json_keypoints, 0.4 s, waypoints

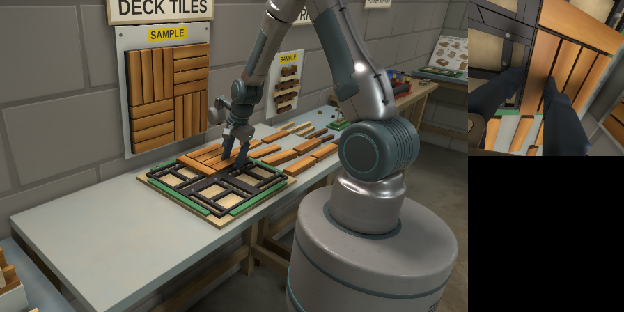R 535 -95 46, 26 0 -97, 97 0 26, 41. Base. Camera -194 740 582, 58 -69 -43, -75 -66 5
{"arm": {"points": [504.3, -95.3, 161.7, 505.8, -95.2, 37.9, 564.8, -95.5, 53.7]}, "base": [0.0, 0.0, 0.000]}

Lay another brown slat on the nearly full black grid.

{"arm": {"points": [510.0, -95.3, 174.5, 496.2, -95.6, 51.5, 556.8, -95.8, 59.9]}, "base": [0.2, -0.1, 0.000]}
